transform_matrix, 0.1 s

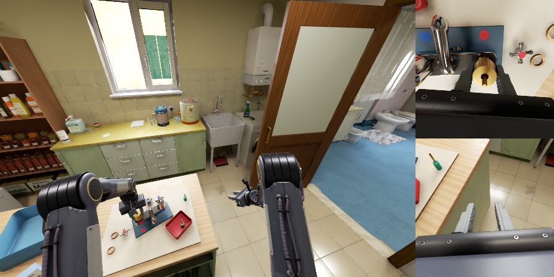R 561 -225 140, 64 43 -64, 56 -83 0, 34. L 542 301 93, 0 0 -100, -36 93 0, 37. Base. Camera 61 -13 822, 86 -12 -50, -13 -99 0
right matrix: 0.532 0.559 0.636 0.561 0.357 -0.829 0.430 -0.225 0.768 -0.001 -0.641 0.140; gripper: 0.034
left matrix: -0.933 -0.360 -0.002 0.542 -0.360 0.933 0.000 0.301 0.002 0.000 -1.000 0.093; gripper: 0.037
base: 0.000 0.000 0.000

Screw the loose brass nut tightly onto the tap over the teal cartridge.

right matrix: 0.532 0.559 0.636 0.561 0.358 -0.829 0.429 -0.225 0.767 0.000 -0.641 0.140
left matrix: -0.993 0.120 -0.003 0.544 0.120 0.993 0.001 0.302 0.003 0.000 -1.000 0.090; gripper: 0.000
